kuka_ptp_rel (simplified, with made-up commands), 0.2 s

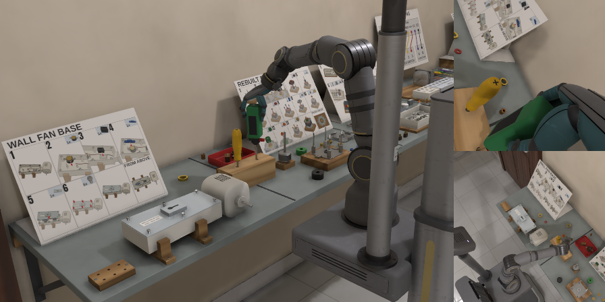R joints -8 9 -26 97 37 51 -59, 518 -37 217, 0 0 -100, 90 44 0, 36, tips 13 15 104, 19 63 105, 3 64 105. Torso joints 459. Base. Camera -571 1056 703, 70 -62 -36, -68 -73 -5

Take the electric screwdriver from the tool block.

PTP_REL {A1 -0.04, A2 -0.39, A3 -0.12, A4 -3.86, A5 -1.77, A6 3.51, A7 2.82}
GRIP(21.1)
